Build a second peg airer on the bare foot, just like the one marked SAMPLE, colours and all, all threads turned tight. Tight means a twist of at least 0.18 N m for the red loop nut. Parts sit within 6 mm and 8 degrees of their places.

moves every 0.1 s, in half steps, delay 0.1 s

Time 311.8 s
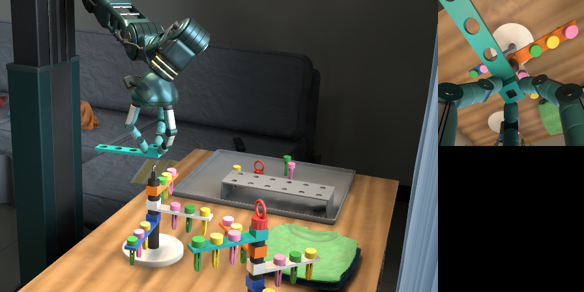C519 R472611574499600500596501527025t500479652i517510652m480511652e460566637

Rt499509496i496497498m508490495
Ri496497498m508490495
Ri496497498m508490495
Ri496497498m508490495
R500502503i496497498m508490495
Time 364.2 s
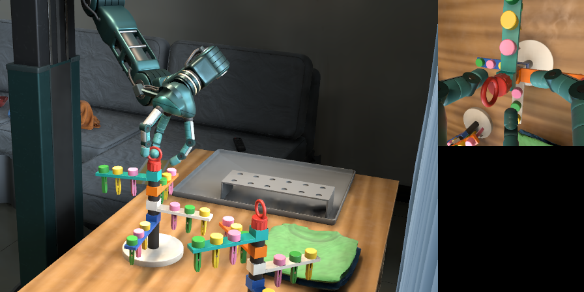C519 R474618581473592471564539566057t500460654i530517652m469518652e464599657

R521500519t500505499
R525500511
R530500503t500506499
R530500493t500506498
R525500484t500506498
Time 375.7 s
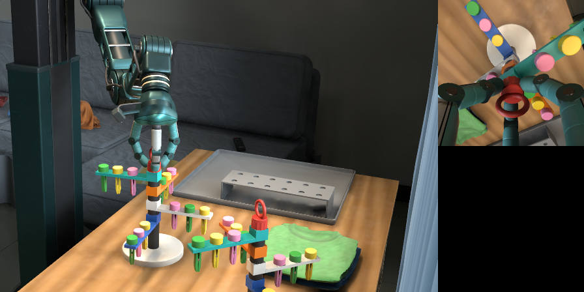C519 R473621575500600500486500599023t500482651i518510652m483510652e449596645

R500502500500528500500
R500504500500548500500
R500506500500562500500
R500506500500568500500
R501506502500570500500
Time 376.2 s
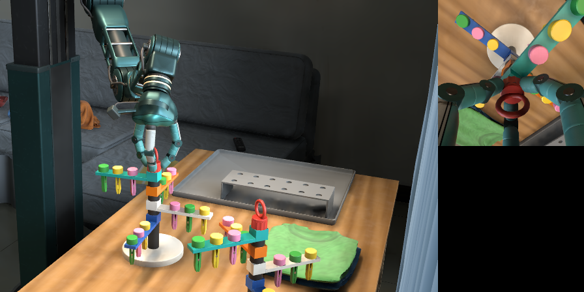C519 R472621575500600500518500598022t500482651i518510652m483510652e451594645

R501506502501570502500
R501506502501570502500
R501506502501570502500
R501506502501572502500
R501506502501572502500
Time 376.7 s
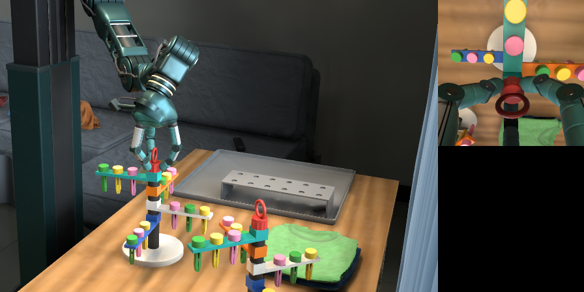C519 R472621575500600500573500568022t500482651i518510652m483510652e457585642

R501506502500568500500
R503506500500556500500
R503506500502540499500i480487489m519489489
R503506500503522500500i480487489
Ri481487489
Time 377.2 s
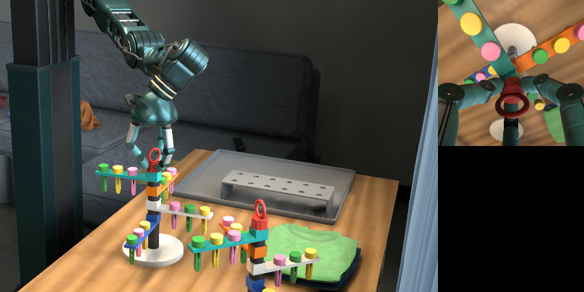C519 R472621575500600499598500520022t500482651i518510652m484509652e460569637

Ri481487489
Ri481487489
Rt500510495i485490492m514492492
R504504502t500503499i495496498m505497498
R504500502t500499500i501500500m499500500
Rt500499500
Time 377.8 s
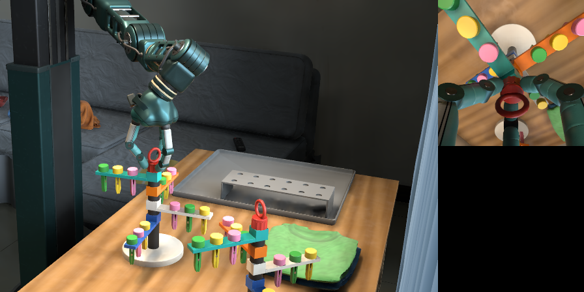C519 R472621575499600500599501517024t500481652i519511652m483510652e460566636

R503500500500498500500t500499500i501501500m499501500
R501498502500482500500t500498500i502501500m498501500
R501498502500464500500t500497500i503502500m497502500
R501500502502442499500t500497499
R500500500502426499500t500499500i501501500
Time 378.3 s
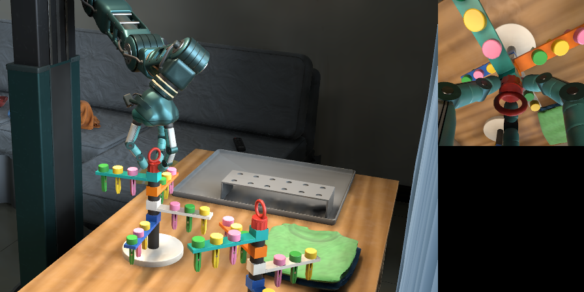C519 R473620575499600500594500534031t500476652i522513652m480512652e460573638

R498500501499418498500t500499500m498501500
R498500501499416498500t500499501m498501500
R498500501500416500500t500498500
R497500500500416500500i501500500
R500502500500416500500t500499500
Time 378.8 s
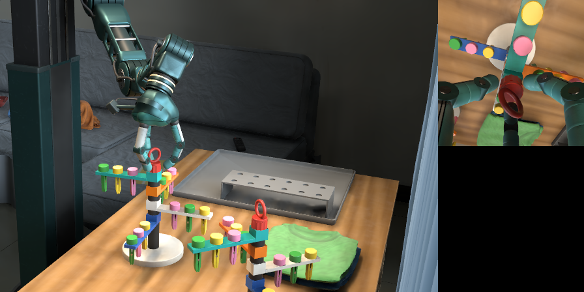C519 R473620575500600500544500590035t500474652i523513652m478513652e455590644

R500502500500418500500
R500500500499434498500
R498498501499452498500
R498500501500474500500
hold
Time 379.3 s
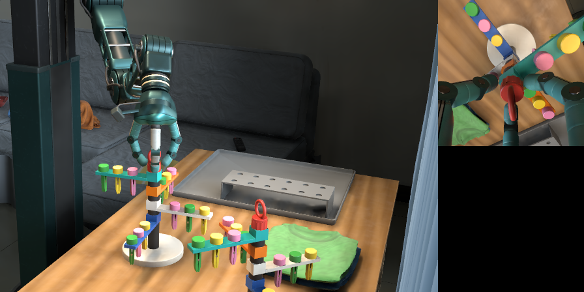C519 R472620575500600500486500599036t500474652i523513652m477513652e449596645

hold
hold
Rt500504500i496498500m504498500
hold
Rt500504500i496498500m504498500
Rt500504500i496498500m504498500
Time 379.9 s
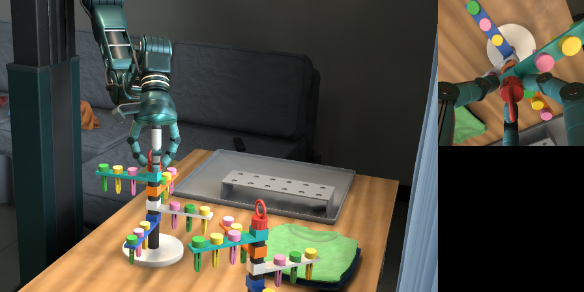C519 R472620575500600500485500599031t500476652i521512652m480512652e448596645

Rt500504500i496498500m504498500
Rt500504501i500500499m499500500
Rt500502499i495497498m504497498
Rt500508496i487492494m513493494
Rt500514492i480488489m520489489
Rt500514492i479488488m520489488
R500500500500508500500t500514493
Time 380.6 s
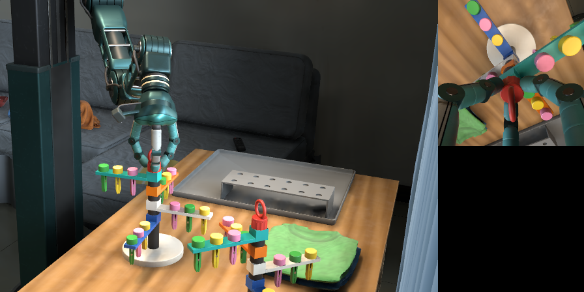C519 R473621575500600500485500599023t500481652i518510652m483510652e448596645

R500500500500522500500m519489489
R500502500500538500500t500513494
R500504500500556500500
R500506500500566500500
R500506500500570500500
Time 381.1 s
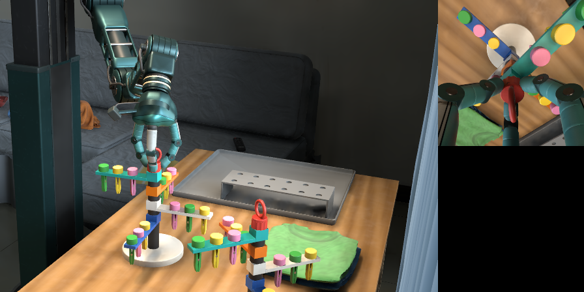C519 R472621575500600500512500599022t500481651i518510652m483510652e451595645

R501506502501570502500
R501506502501570502500
R501506502501570502500
R501506502501570502500
R501506502501572502500
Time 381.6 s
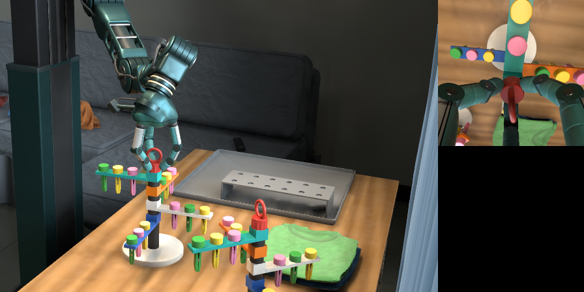C519 R472621575500600500569500573022t500481651i518510652m484510651e456587643

R501506502500570500500
R503506500500562500500
R503506500503550500500
R503506500503532500500
Rm518490490
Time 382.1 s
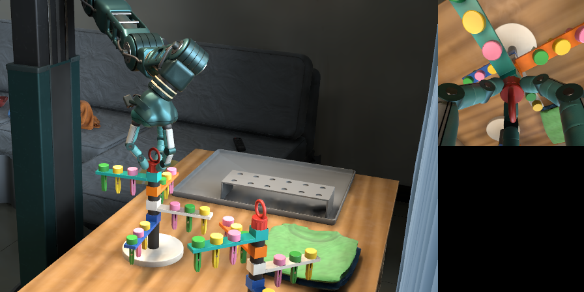C519 R472621575500600499597500523022t500481651i518510652m484509651e460570637

hold
hold
R503504500t500507497i489494495m510495496
R503500500t500501500i499500500m501500500
Rt500499500i501500500m499500500
R503500500500498500500t500499500i501501500m499501500
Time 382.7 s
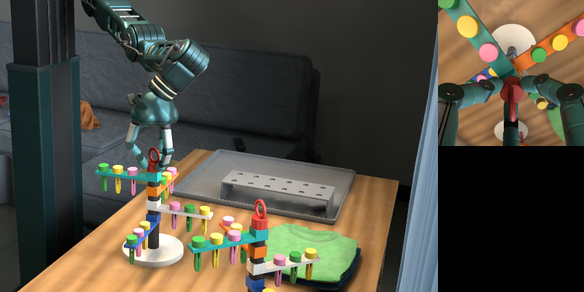C519 R472621575499600500599501517025t500480652i519511653m483510652e460566636

R501500502500484500500t500498499i501501499m498501499
R501498502500464500500t500498499i502501499
R501498502500442500500t500497500i502501500m497501500
R501500502500424500500t500498500
R498502501500416500500
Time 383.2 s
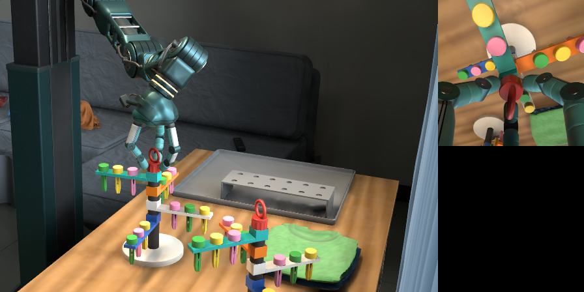C519 R473620575500600500588500547031t500476651i521512652m480511651e459577639

R498500501500416500500t500499500i501501500m498501500
R497500500500418500500
R497500500500416500500t500498501m498501501
R498500501500416500500
R500500500500420500500
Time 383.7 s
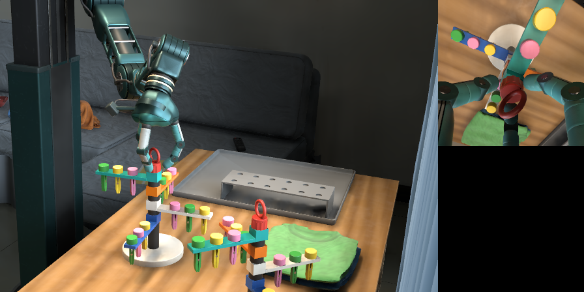C519 R472620575500600500529500596035t500474652i523513652m478513652e454592645

R500500500500434500500
R500500500500452497500
R498502501500474497500
hold
hold
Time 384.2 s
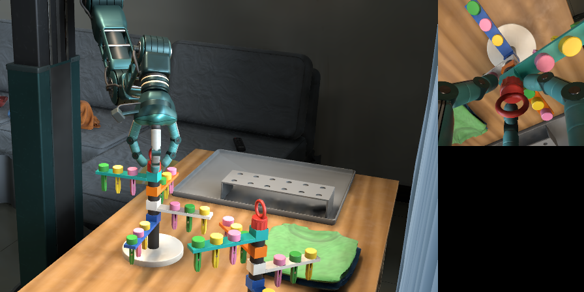C519 R472621575500600500485500599036t500474652i523513652m477513653e448596645

R500498500500500500500
hold
R500500500
Rt500503500i498499500m503498500
Rt500505500i496498500m505497500
hold
Rt500505500i496498500m505497500
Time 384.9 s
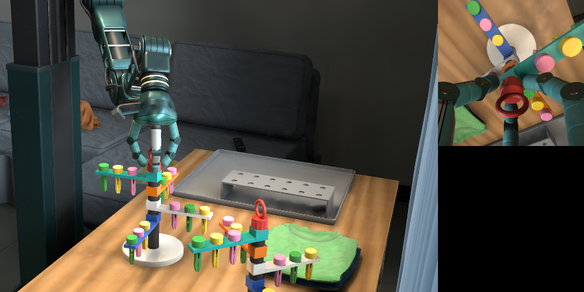C519 R472621575500600500485500599032t500476652i521512652m479512653e448596645

Rt500505500i496498500m505497500
Rt500502500i501500500m501500499
Rt500505497i493496496m508495495
Rt500511494i485491492m516491491
R500500500500502500500t500516492i479488489m521488488
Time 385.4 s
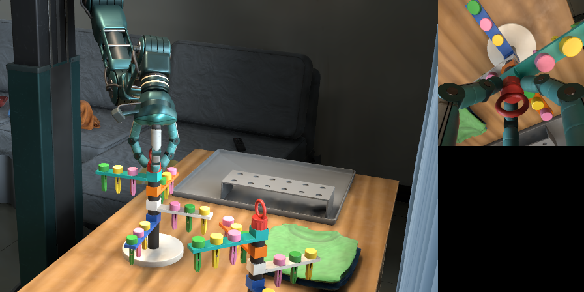C519 R472621575500600500485500599024t500480652i519511652m483510652e448596645

R500500500500514500500t500515493
R500502500500530500500
R498504501500548500500t500509496i486492493m514492493
R498506501501562502500
R500506500501570502500
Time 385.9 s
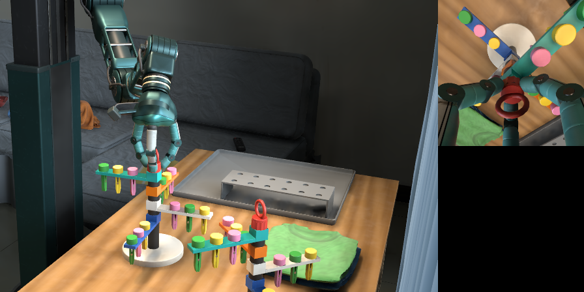C519 R472621575501600499511500599023t500481652i518510652m483510652e450596646

R500506500501570502500t500511495i484491492m516491492
R501506502500570500500t500513494i482490490m518490490
R501506502501570502500t500514493i480489489m520489489
R501506502501570502500
R501506502501570502500
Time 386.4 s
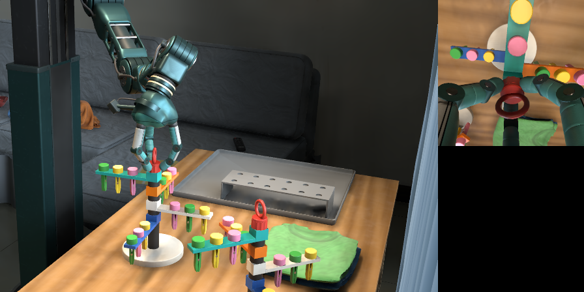C519 R472621575500600499569500572022t500481651i518510652m484509652e456588643

R501506502500570500500m519489489
R501506502502568499500
R501506502503556500500
R501506502503540500500
R501506502502522499500
